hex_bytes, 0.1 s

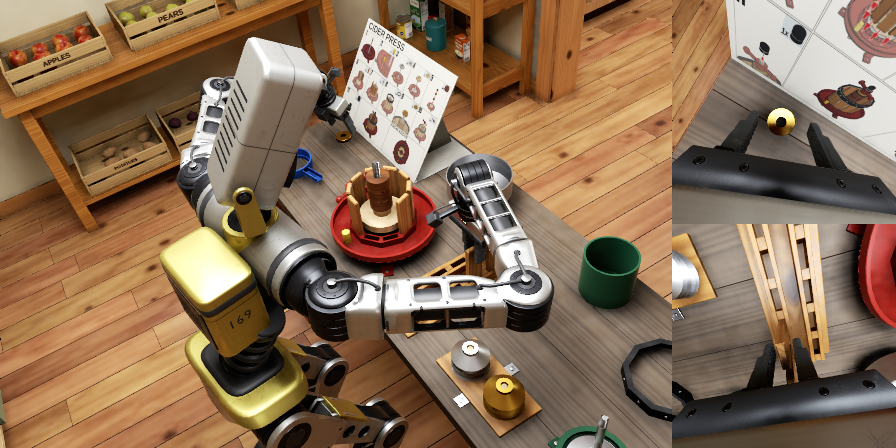R 135 1027 929, 0 100 0, -48 0 88, 25. L -154 1088 1534, 23 94 25, 75 0 -66, 68. Base. Camera 1139, -11 69 71, 99 16 0

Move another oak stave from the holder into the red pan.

800800800800800800FFE80080080080080080061D800800800
